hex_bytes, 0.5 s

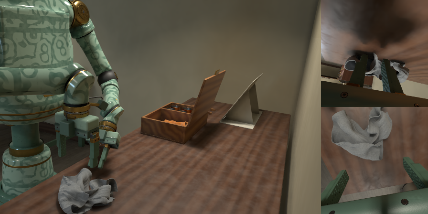R -202 351 681, 0 100 0, 89 0 -45, 100. L -193 468 860, -14 70 -70, 98 0 -20, 26. Base. Camera 516, 2 28 96, 100 -7 0

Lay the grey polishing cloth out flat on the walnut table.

80080080080080080016C7BF8008F4800800800C35800800800
